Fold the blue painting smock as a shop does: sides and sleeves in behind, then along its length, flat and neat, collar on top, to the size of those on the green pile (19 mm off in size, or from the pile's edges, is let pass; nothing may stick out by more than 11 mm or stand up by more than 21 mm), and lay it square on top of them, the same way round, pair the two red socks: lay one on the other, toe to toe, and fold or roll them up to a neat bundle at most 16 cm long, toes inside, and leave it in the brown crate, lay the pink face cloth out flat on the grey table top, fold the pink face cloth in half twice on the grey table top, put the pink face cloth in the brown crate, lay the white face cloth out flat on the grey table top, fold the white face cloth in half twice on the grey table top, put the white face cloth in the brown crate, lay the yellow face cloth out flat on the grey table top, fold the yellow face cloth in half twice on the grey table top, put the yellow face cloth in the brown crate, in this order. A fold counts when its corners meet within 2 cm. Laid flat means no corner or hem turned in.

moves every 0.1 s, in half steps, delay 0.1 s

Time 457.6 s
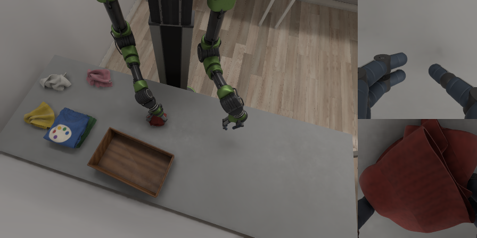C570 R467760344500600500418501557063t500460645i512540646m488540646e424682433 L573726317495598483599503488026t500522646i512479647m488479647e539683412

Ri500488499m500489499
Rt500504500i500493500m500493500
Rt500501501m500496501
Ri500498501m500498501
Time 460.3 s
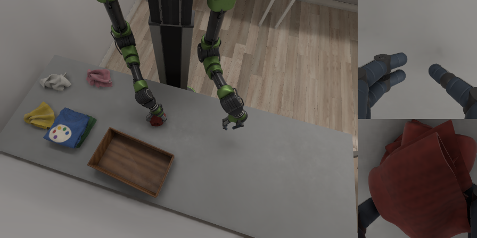C570 R467760344500600500418501557038t500471645i512526647m488527647e424682433 L573726317495598483599503488026t500522646i512479647m488479647e539683412

R500474502
R500468502
R500466502
R500466502
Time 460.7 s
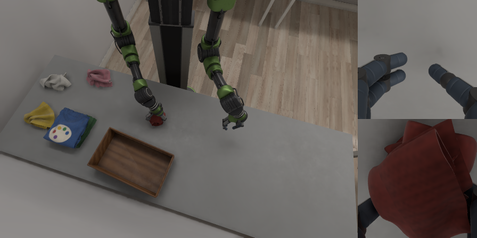C570 R467756344500600499418501557038t500471645i512526647m488527647e424681434 L573726317495598483599503488026t500522646i512479647m488479647e539683412

R498462498
R497452491
R499440484500498500500
R499436480
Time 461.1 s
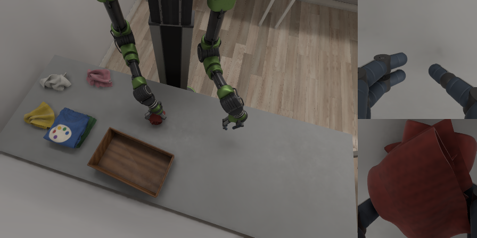C570 R467749343500600499418501557038t500471645i512526647m488527647e424681435 L573726317495598483599503488026t500522646i512479647m488479647e539683412

R497434479
R497434481502498502500
R499444484
R499466492
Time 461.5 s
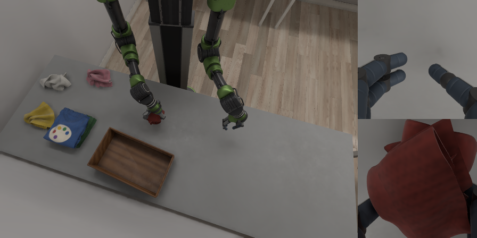C570 R467738340500600500417500556038t500471645i512526647m488527647e425682432 L573726317495598483599503488026t500522646i512479647m488479647e539683412

R498486498500500500500
hold
hold
hold
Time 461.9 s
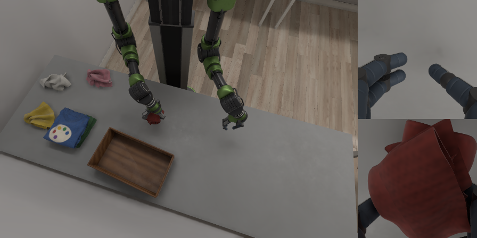C570 R466734338500600500417500555038t500471645i512526647m488527647e426682430 L573726317495598483599503488026t500522646i512479647m488479647e539683412

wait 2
R498484486
R497466469500498500500
R495454457
R496452455500498500500
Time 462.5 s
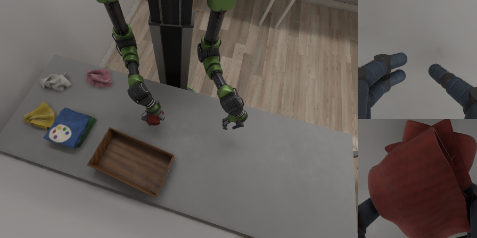C570 R466730335500600500416500555038t500471645i512526647m488527647e427683428 L573726317495598483599503488026t500522646i512479647m488479647e539683412

R496452455500498500500
R494454452
R492462438500498500500
R491472421500498500500
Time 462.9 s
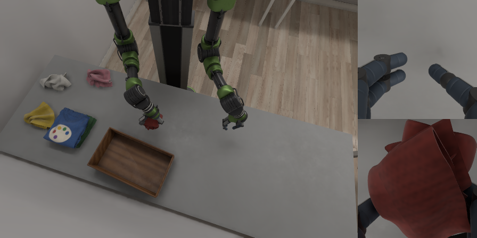C570 R465722326500600500416500554038t500471645i512526647m488527647e430683419 L573726317495598483599503488026t500522646i512479647m488479647e539683412

R492478407500496500500
R490482403
R490488407
R491494413498498500500
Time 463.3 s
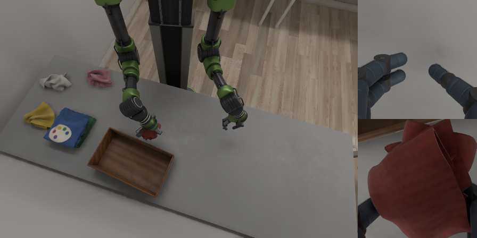C570 R464718309500600500415500553038t500471645i512526647m488527647e433683403 L573726317495598483599503488026t500522646i512479647m488479647e539683412

R492498419498496500500
R492498419
R490498419
R490498417498498500500
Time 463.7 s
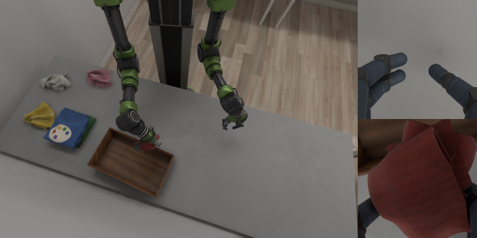C570 R463718294500600500414500551038t500471645i512526647m488527647e435680389 L573726317495598483599503488026t500522646i512479647m488479647e539683412

R490500417
R492502419500496500500
R492510428
R491518436
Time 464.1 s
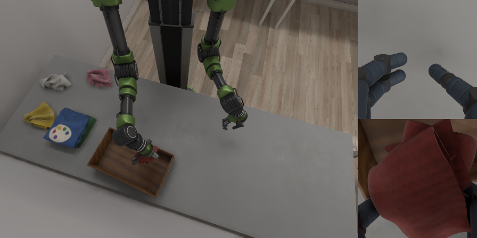C570 R461719279500600500413500550038t500471645i512526647m488527647e436674374 L573726317495598483599503488026t500522646i512479647m488479647e539683412

R492526442498498500500
R491528444
R491530444498498500500
R491528446498498502500
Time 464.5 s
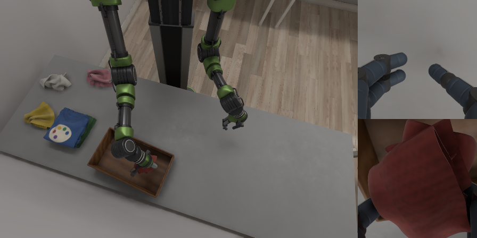C570 R460725266500600500413500549038t500471645i512526647m488527647e436666361 L573726317495598483599503488026t500522646i512479647m488479647e539683412

R494518462
R497508483
hold
hold
